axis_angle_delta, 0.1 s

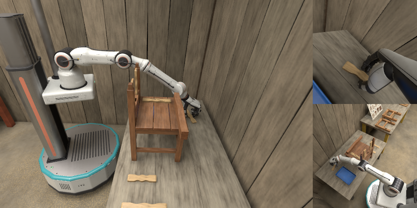R 886 -199 22, 1 0 -100, 100 -5 1, 42, tips 21 34 177, 34 98 178, 9 98 177, -14 57 94, -31 56 84. Base. Camera 283 -1116 780, 27 80 -53, 95 -30 4

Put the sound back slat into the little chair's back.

position: 0.0 0.1 -0.4; rotation: -0.12 -0.99 0.03 0.2; gripper: 3.9; thumb: 0.0 0.3 0.0; index: 0.0 -0.3 0.0; middle: 0.0 -0.2 0.1; ring: 0.0 0.0 0.0; little: 0.1 0.0 -0.1
base: 0.0 0.0 0.0
